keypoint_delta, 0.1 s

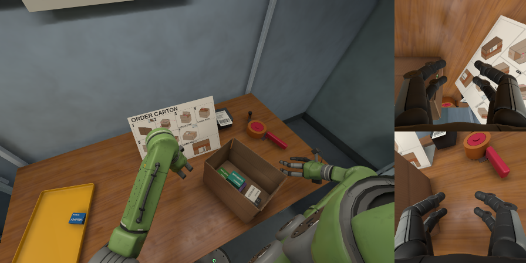R 415 692 380, -44 68 59, 89 25 38, 56, tips 18 -36 146, 18 36 147, -18 36 147, -18 -36 147. L -75 613 334, 8 96 28, -72 -14 68, 53, tips 18 34 147, 18 -35 146, -18 -35 147, -18 35 147. Base. Camera 806, 0 77 64, 100 0 0

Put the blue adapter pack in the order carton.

R500500500504501502496498498t500499500i500500500m500500500r500500500 L485508504494504487496499502t500500500i500500500m500500500r500500500 B500500500
